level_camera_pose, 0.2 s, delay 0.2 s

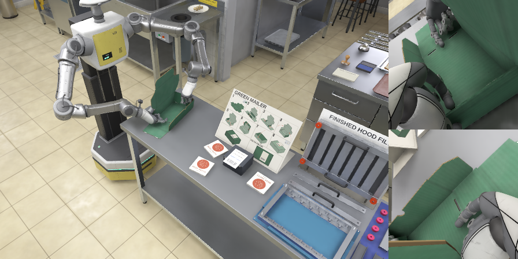R -206 1201 1450, 59 22 78, 51 65 -57, 61, tips 10 -3 134, 17 101 132, 7 47 80, -10 43 71. L -45 1207 1566, 12 98 18, 51 -22 83, 8, tips 17 -33 121, 21 -67 116, 7 -48 68, -11 -47 61. Base. Camera 1245, 0 68 73, 100 1 0
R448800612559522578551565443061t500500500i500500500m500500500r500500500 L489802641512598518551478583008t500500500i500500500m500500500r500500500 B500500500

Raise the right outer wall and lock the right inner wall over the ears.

R448805612559520578548569445066t500503500i492517497r500503504 L490806644513597521551475582000t502478492i501519497r500500499
